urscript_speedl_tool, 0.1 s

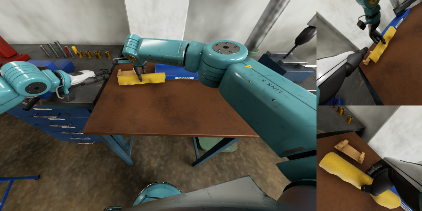R -95 360 496, 1 100 0, 5 0 100, 22, tips 14 24 125, 25 60 126, 3 62 126. L -272 333 360, 8 97 23, -34 25 -91, 29, tips 55 -104 74, 27 -143 97, 5 -153 102. Base. Camera 1269, 0 78 63, 100 0 0

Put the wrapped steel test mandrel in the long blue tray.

speedl(in_tool([-0.098, 0.045, -0.079, 0.00, 0.00, 0.00]), a=5) # right
rq_move(236) # right
set_thumb([0.000, 0.000, 0.000]) # right
set_index([0.000, 0.000, 0.000]) # right
set_middle([0.000, 0.000, 0.000]) # right
speedl(in_tool([0.000, 0.000, 0.000, 0.00, 0.00, 0.00]), a=5) # left
rq_move(177) # left
set_thumb([0.000, 0.000, 0.000]) # left
set_index([0.000, 0.000, 0.000]) # left
set_middle([0.000, 0.000, 0.000]) # left
set_base([0.000, 0.000, 0.00])
